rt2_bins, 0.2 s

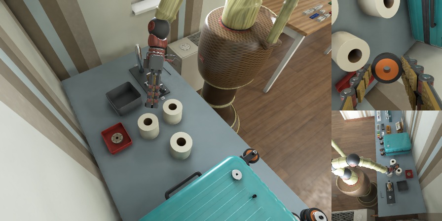R 571 286 229, 34 61 -72, 8 74 67, 52. Base. Camera 652 736 828, -17 -54 -83, -95 32 -2

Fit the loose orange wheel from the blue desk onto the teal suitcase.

0 102 156 135 123 135 139 172 128 128 128
